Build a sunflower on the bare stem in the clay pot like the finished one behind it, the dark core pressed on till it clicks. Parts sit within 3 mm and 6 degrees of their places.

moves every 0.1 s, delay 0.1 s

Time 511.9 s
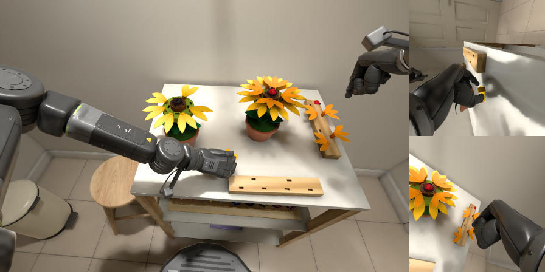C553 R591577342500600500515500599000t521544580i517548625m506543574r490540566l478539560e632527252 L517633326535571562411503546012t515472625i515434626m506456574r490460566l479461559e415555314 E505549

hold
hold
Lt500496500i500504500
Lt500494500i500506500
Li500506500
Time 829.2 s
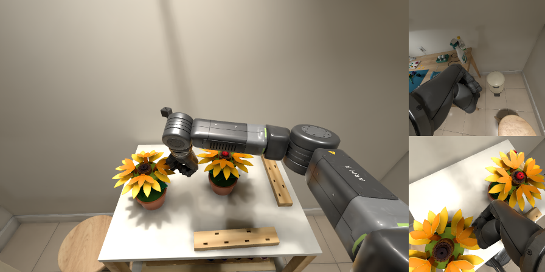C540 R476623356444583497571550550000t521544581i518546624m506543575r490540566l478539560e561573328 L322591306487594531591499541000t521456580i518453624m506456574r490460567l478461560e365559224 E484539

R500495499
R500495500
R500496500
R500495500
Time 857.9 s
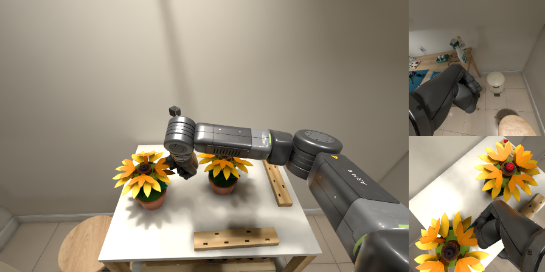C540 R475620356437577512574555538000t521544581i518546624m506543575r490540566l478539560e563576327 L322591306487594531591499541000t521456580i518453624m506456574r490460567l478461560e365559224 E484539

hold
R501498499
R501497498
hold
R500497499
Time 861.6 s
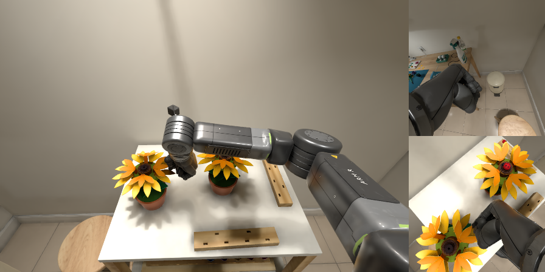C540 R475618354437577512574555538000t521544581i518546624m506543575r490540566l478539560e563576327 L322591306487594531591499541000t521456580i518453624m506456574r490460567l478461560e365559224 E484539

R501498500
R501499500
hold
hold
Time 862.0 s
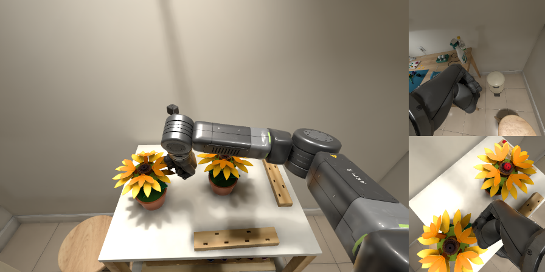C540 R475618354437577512574555538000t521544581i518546624m506543575r490540566l478539560e562575328 L322591306487594531591499541000t521456580i518453624m506456574r490460567l478461560e365559224 E484539

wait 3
R501499498
R501498496
R500498495
R500497495
R500497497
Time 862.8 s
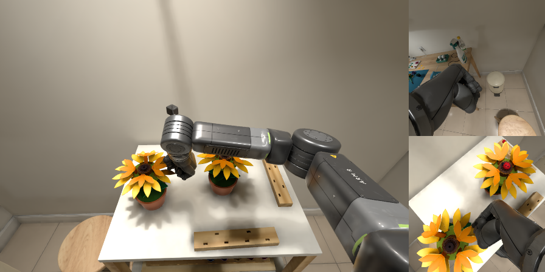C540 R474618353437577512574555538000t521544581i518546624m506543575r490540566l478539560e562575328 L322591306487594531591499541000t521456580i518453624m506456574r490460567l478461560e365559224 E484539

R500497499
R500498501
hold
R501499501
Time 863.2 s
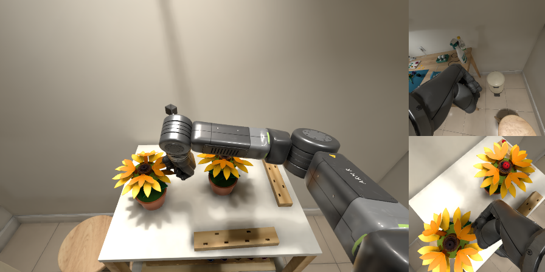C540 R474617353437577512574555538000t521544581i518546624m506543575r490540566l478539560e562575328 L322591306487594531591499541000t521456580i518453624m506456574r490460567l478461560e365559224 E484539

R501499501
R501499501
R501499501
Re499496501
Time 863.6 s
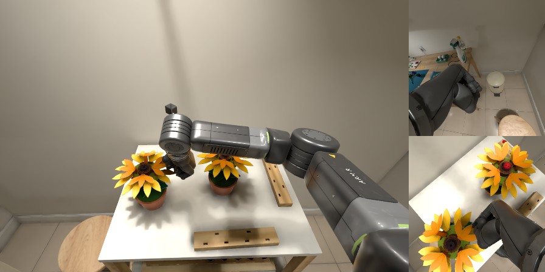C540 R474617353437577512574555538000t521544581i518546624m506543575r490540566l478539560e561575328 L322591306487594531591499541000t521456580i518453624m506456574r490460567l478461560e365559224 E484539

hold
hold
hold
hold
hold
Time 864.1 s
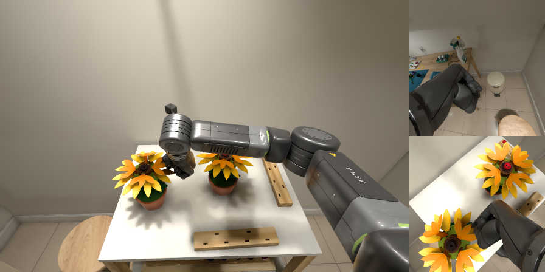C540 R474617354437577512574555538000t521544581i518546624m506543575r490540566l478539560e562574328 L322591306487594531591499541000t521456580i518453624m506456574r490460567l478461560e365559224 E484539

hold
R502500499
R503501499
R504502500
R504502502
R503502503
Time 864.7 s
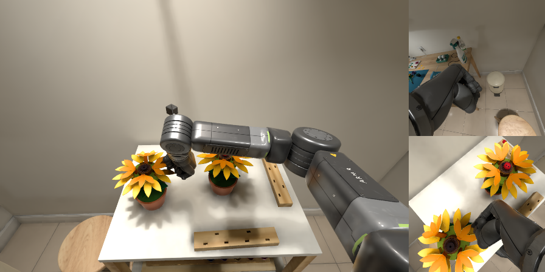C540 R474618354437577512574555538000t521544581i518546624m506543575r490540566l478539560e562575328 L322591306487594531591499541000t521456580i518453624m506456574r490460567l478461560e365559224 E484539

R501501504
R500500503
R499498501
hold
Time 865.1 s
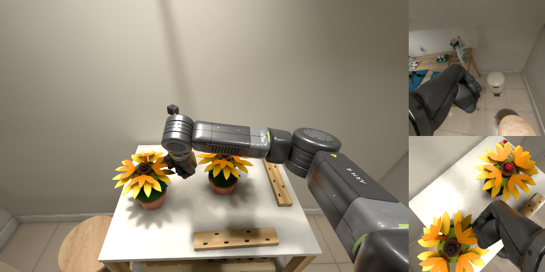C540 R474619355437577512574555538000t521544581i518546624m506543575r490540566l478539560e562575328 L322591306487594531591499541000t521456580i518453624m506456574r490460567l478461560e365559224 E484539

R500497499
R500498500
R500498500
R500498500
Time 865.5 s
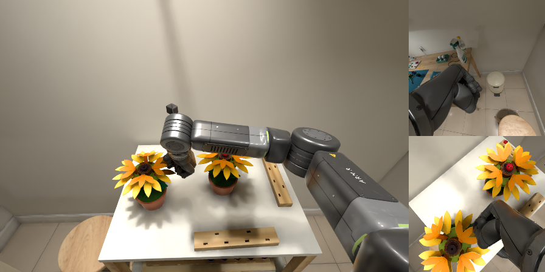C540 R474618355437577512574555538000t521544581i518546624m506543575r490540566l478539560e562575328 L322591306487594531591499541000t521456580i518453624m506456574r490460567l478461560e365559224 E484539

hold
R500498499
hold
hold
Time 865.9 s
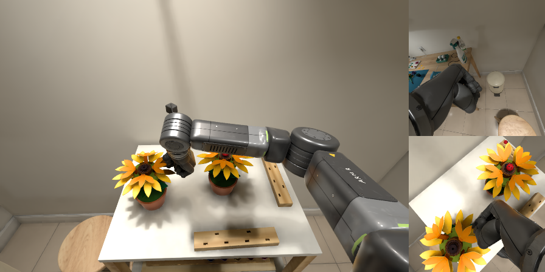C540 R473618356437577512574555538000t521544581i518546624m506543575r490540566l478539560e561575328 L322591306487594531591499541000t521456580i518453624m506456574r490460567l478461560e365559224 E484539

hold
hold
hold
hold
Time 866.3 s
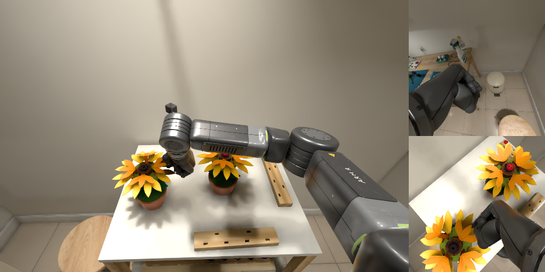C540 R473618356437577512574555538000t521544581i518546624m506543575r490540566l478539560e561575328 L322591306487594531591499541000t521456580i518453624m506456574r490460567l478461560e365559224 E484539

R502499499
R504499499
R505499499
R505499499
R506498500
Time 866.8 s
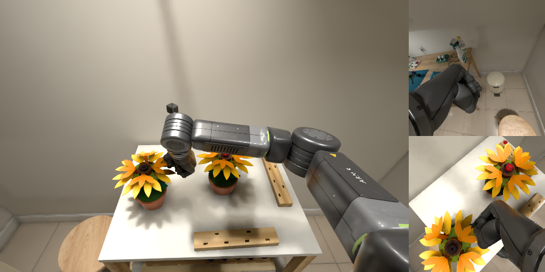C540 R474618355437577512574555538000t521544581i518546624m506543575r490540566l478539560e562575328 L322591306487594531591499541000t521456580i518453624m506456574r490460567l478461560e365559224 E484539

R507495500
R508491500
R507486500
R506482500
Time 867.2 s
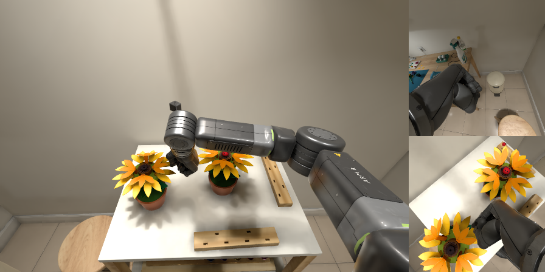C540 R477616356437577512574555538000t521544581i518546624m506543575r490540566l478539560e564574328 L322591306487594531591499541000t521456580i518453624m506456574r490460567l478461560e365559224 E484539

R504480500
R502485500
hold
hold
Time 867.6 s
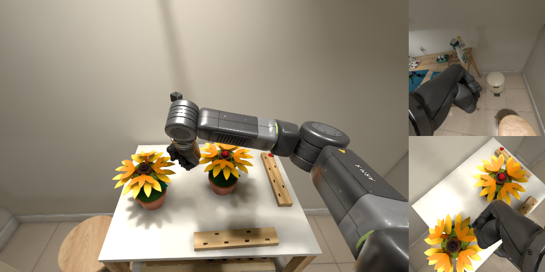C540 R477610356437577512574555538000t521544581i518546624m506543575r490540566l478539560e565571328 L321591306487594531591499541000t521456580i518453624m506456574r490460567l478461560e365559224 E484539

hold
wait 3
R501489499
R501479499e498487503
R501469499
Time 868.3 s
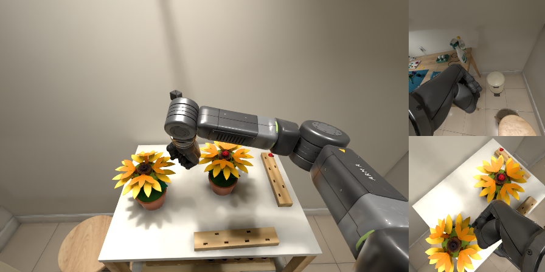C540 R477607356437577512574555538000t521544581i518546624m506543575r490540566l478539560e564571328 L322591306487594531591499541000t521456580i518453624m506456574r490460567l478461560e365559224 E484539

R502468499
R501476499
hold
hold
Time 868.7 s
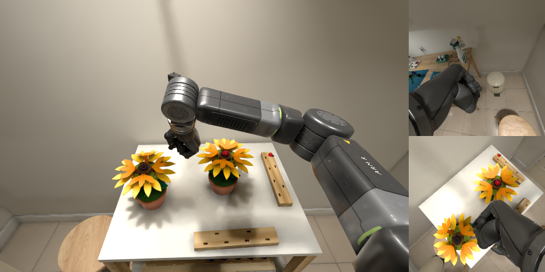C540 R477597356437577512574555538000t521544581i518546624m506543575r490540566l478539560e564564330 L322591306487594531591499541000t521456580i518453624m506456574r490460567l478461560e365559224 E484539

hold
L502499500
L503498503500501500500 B500500502
L504498506 B500500505
L506498510500502500500 B500500509
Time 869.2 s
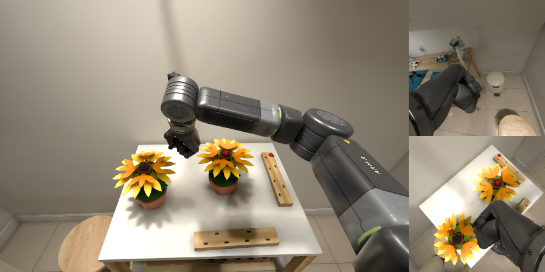C540 R477597356437577512574555538000t521544581i518546624m506543575r490540566l478539560e564564329 L322591307488594531591499540000t521456580i518453624m506456574r490460567l478461560e365559225 E484539

L508499513500502500500 B500500511
L509498517500503500500 B500500513
L510498519500503500500 B500500515
L512498522500504501500 B500500518
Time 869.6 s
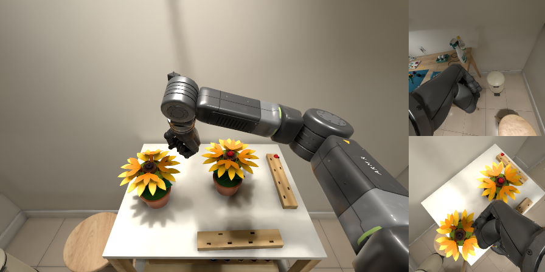C540 R477597356437577512574555538000t521544581i518546624m506543575r490540566l478539560e564564329 L325591313489594531593498537000t521456580i518453624m506456574r490460567l478461560e366559230 E484539

L513498524501504501500 B500500520
L515498526501504500500 B500500521
L516498526500504500500 B500500522
L517499528500505500500 B500500523
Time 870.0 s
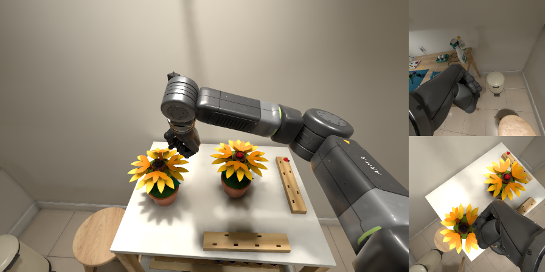C540 R477597356437577512574555538000t521544581i518546624m506543575r490540566l478539560e564564329 L330591323491594532595498532000t521456580i518453624m506456574r490460567l478461560e367560238 E484539

L518499528500505500500 B500500524
L519499528500505500500e508499523 B500500524
L519498528500505500500e509498522 B500500523
R502499499 L519498527501505500500e509499523 B500500523
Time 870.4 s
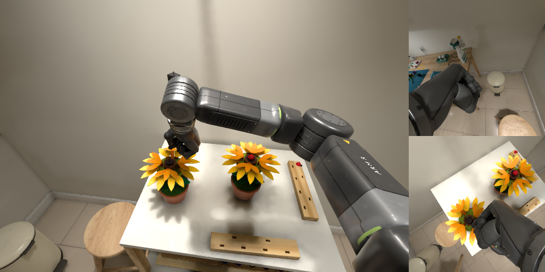C540 R477597356437577512574555538000t521544581i518546624m506543575r490540566l478539560e564564329 L337591334493594532597499526000t521456580i518453624m506456574r490460567l478461560e370561247 E484539

L519498526501505500500e509499521 B500500522
L518499524500505501500 B500500522
L518498522500504501500 B500500520
L517498520500504500500 B500500519
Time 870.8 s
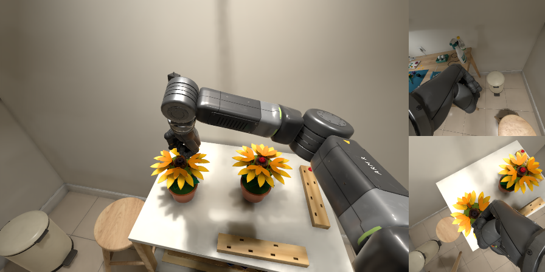C540 R477597356437577512574555538000t521544581i518546624m506543575r490540566l478539560e564564329 L344591345495594533598499519000t521456580i518453624m506456574r490460567l478461560e374560255 E484539

L515498518500504500500 B500500516
L514498515500503500500 B500500514
L512498512501502500500 B500500512
L510498509501502500500 B500500510
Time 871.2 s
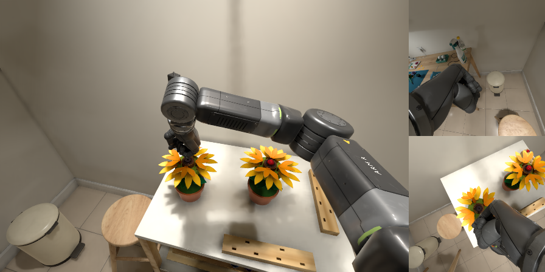C540 R477597355437577512574555538000t521544581i518546624m506543575r490540566l478539560e564564329 L349591352497594533599499514000t521456580i518453624m506456574r490460567l478461560e378560261 E484539

L507498506 B500500507
L505499503 B500500504
hold
hold
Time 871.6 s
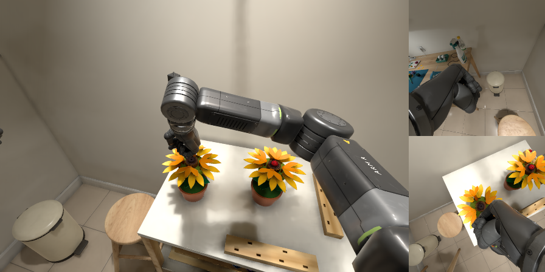C540 R477597355437577512574555538000t521544581i518546624m506543575r490540566l478539560e563564329 L351591355497594534599498513000t521456580i518453624m506456574r490460567l478461560e379560263 E484539

hold
R511501507501500494500
R521504516502500488500
R527508522502500484500
R528511522502501483500
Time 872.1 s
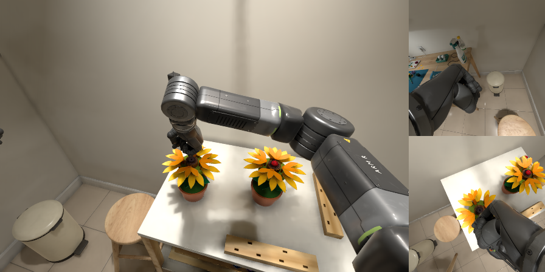C540 R481598359443581513578549539000t521544581i518546624m506543575r490540566l478539560e563563329 L351591355497594534599498513000t521456580i518453624m506456574r490460567l478461560e379561263 E484539

R526513520502501484500
R522512516502501486500
R516511512501501488500
R512511509501501491500
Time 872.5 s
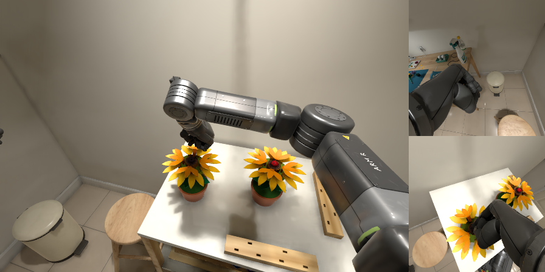C540 R492604367462591515587530539000t521544581i518546624m506543575r490540566l478539560e563561329 L351591355497594534599498513000t521456580i518453624m506456574r490460567l478461560e379561263 E484539

R511512507501500495500
R511514507501500497500e502501500
R509514505e504504499
R505511502e502506499
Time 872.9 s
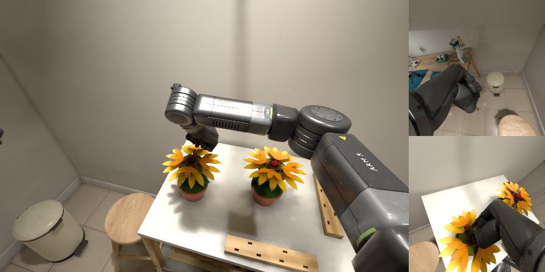C540 R497609371471594516590521538000t521544581i518546624m506543575r490540566l478539560e562562329 L351591355497594534599498513000t521456580i518453624m506456574r490460567l478461560e379561263 E484539

R503507500e499504500
hold
hold
hold
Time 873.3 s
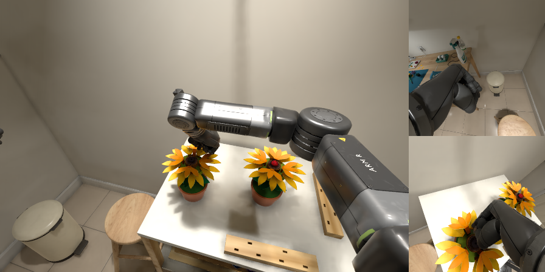C540 R498613372472595516590520538000t521544581i518546624m506543575r490540566l478539560e563563329 L351591355497594534599498513000t521456580i518453624m506456574r490460567l478461560e379560263 E484539

R501499499
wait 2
R501504499
R501508499
R501510500
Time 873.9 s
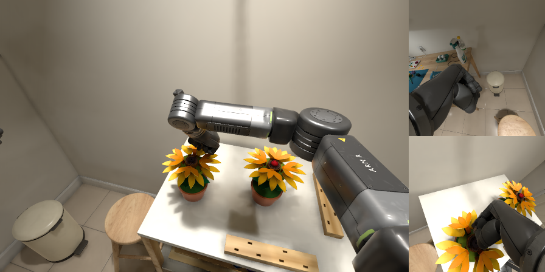C540 R498614372472594516590520539000t521544581i518546624m506543575r490540566l478539560e563563329 L351591355497594534599498513000t521456580i518453624m506456574r490460567l478461560e379560263 E484539

R500508500
R500506500
R500504500
R500502500
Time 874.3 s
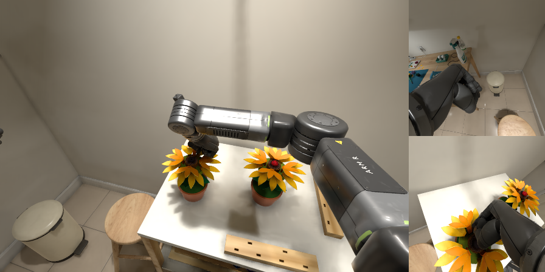C540 R497617372472595516590520538000t521544581i518546624m506543575r490540566l478539560e562565329 L351591355497594534599498513000t521456580i518453624m506456574r490460567l478461560e379560263 E484539

R500500500
R500499500
R500499499
R500499499
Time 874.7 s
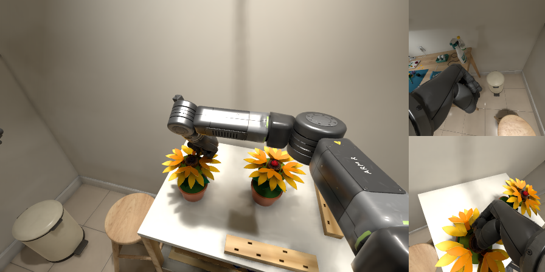C540 R497618372472594516590520539000t521544581i518546624m506543575r490540566l478539560e562566329 L351591355497594534599498513000t521456580i518453624m506456574r490460567l478461560e379560263 E484539

hold
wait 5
R502496499
R502492499
R502487499
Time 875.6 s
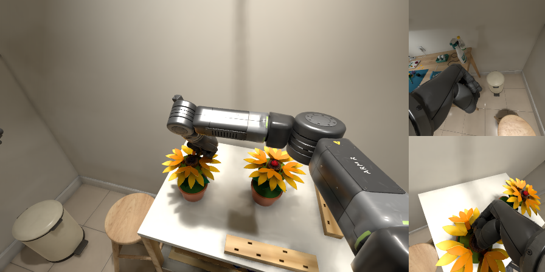C540 R497617372472594516590520539000t521544581i518546624m506543575r490540566l478539560e561566329 L351591355497594534599498513000t521456580i518453624m506456574r490460567l478461560e379560263 E484539

R502483499
R502479499
R502478499499499501500
R502482503499494501500
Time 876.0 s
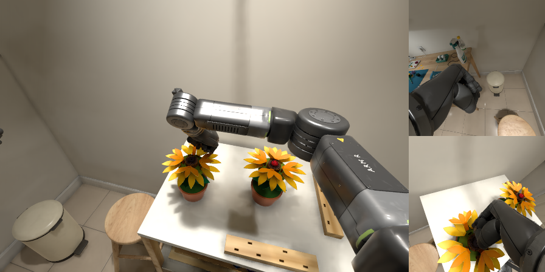C540 R497611372471594516590520539000t521544581i518546624m506543575r490540566l478539560e562563329 L351591355497594534599498513000t521456580i518453624m506456574r490460567l478461560e379560263 E484539

R503488507498487502500e512491499
R503494510497483503500e513492499
R504497512497482503500
R503498513497481503500
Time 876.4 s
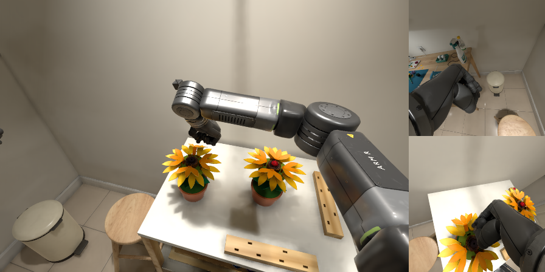C540 R497606374467594509583524551000t521544581i518546624m506543575r490540566l478539560e566560329 L351591355497594534599498513000t521456580i518453624m506456574r490460567l478461560e379561263 E484539

R503499513497481503500
R502501512497482503500
R503502512497482502500
R502501512496482502500
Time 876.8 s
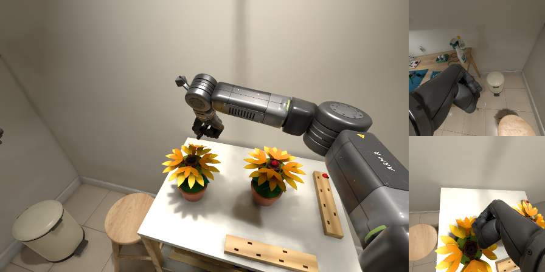C540 R498606379463593495566530569000t521544581i518546624m506543575r490540566l478539560e570560328 L351591355497594534599498513000t521456580i518453624m506456574r490460567l478461560e379560263 E484539

R502502512496482502500
R502503512496481502500
R502504512496481501500
R501504511496482501500
